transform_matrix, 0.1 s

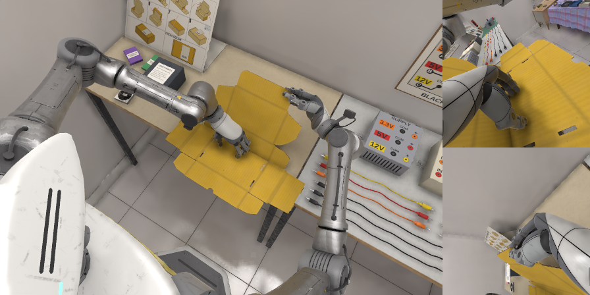R 721 -45 1012, -15 97 17, 88 21 -42, 0, tips 17 43 133, 24 57 135, 6 56 134, -11 54 131. L 554 59 819, 0 0 -100, -5 100 0, 56, tips 13 -14 134, 25 -87 135, 6 -87 135, -11 -88 131. Base. Camera 122 -209 1751, 40 28 -88, 55 -84 -2
right matrix: 0.448 0.881 -0.152 0.721 -0.088 0.213 0.973 -0.045 0.890 -0.423 0.172 1.012; gripper: 0.000; thumb: 0.017 0.043 0.133; index: 0.024 0.057 0.135; middle: 0.006 0.056 0.134; ring: -0.011 0.054 0.131
left matrix: -0.999 -0.054 0.004 0.554 -0.054 0.999 -0.004 0.059 -0.004 -0.004 -1.000 0.819; gripper: 0.056; thumb: 0.013 -0.014 0.134; index: 0.025 -0.087 0.135; middle: 0.006 -0.087 0.135; ring: -0.011 -0.088 0.131
base: 0.000 0.000 0.000

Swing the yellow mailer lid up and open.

right matrix: 0.310 0.939 -0.151 0.708 -0.099 0.189 0.977 -0.048 0.946 -0.288 0.152 1.013; thumb: 0.022 0.078 0.114; index: 0.021 0.036 0.125; middle: 0.005 0.046 0.130; ring: -0.011 0.050 0.128
left matrix: -0.998 -0.056 -0.001 0.553 -0.056 0.998 -0.016 0.061 0.002 -0.016 -1.000 0.807; gripper: 0.041; thumb: 0.014 -0.020 0.134; index: 0.025 -0.087 0.136; middle: 0.006 -0.087 0.136; ring: -0.011 -0.087 0.131
